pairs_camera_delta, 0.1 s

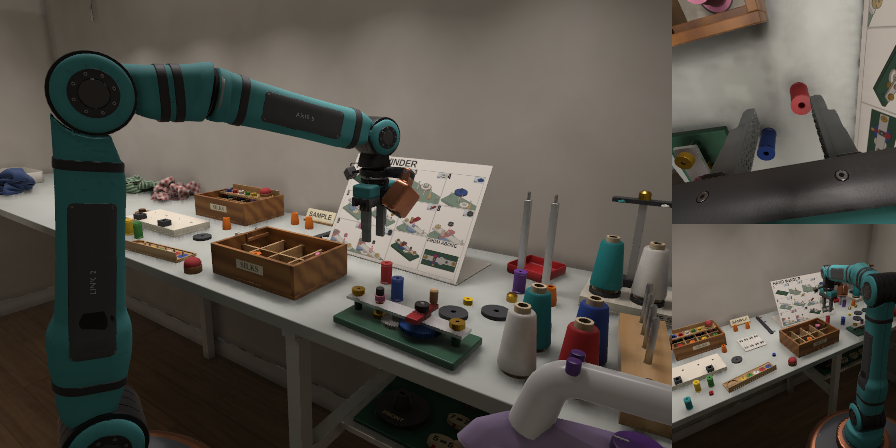R 87 23 1048, 0 96 27, 61 -21 76, 48. Base. Camera 1220, -1 -96 -26

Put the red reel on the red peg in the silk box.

position x=+31 y=+30 z=+4 rotation rx=-0.1 ry=+0.1 rz=-0.4 | base forward=+0 left=+0 turn_left=+0.0
